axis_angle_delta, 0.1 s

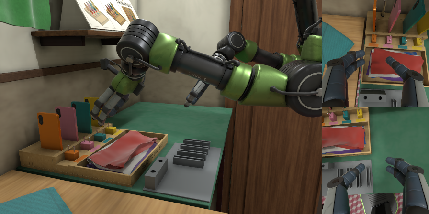R 416 -138 157, 53 -14 -84, -26 -97 0, 48, tips 0 -33 146, 12 32 147, -12 32 147. L 651 86 169, 57 -15 -81, -28 -96 -2, 48, tips 0 33 146, 12 -32 146, -12 -32 147. Base. Camera 467 710 350, 6 -97 -25, -100 -6 -1

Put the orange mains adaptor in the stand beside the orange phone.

right position: 0.0 0.0 0.0; gripper: 5.5; thumb: 0.0 -0.4 0.0; index: 0.0 0.5 0.0; middle: 0.0 0.5 0.0
left position: -5.1 0.9 2.3; rotation: -0.44 -0.70 -0.56 2.7; gripper: 5.6; thumb: 0.0 0.5 0.0; index: 0.0 -0.6 0.0; middle: 0.0 -0.6 0.0
base: 0.0 0.0 0.0
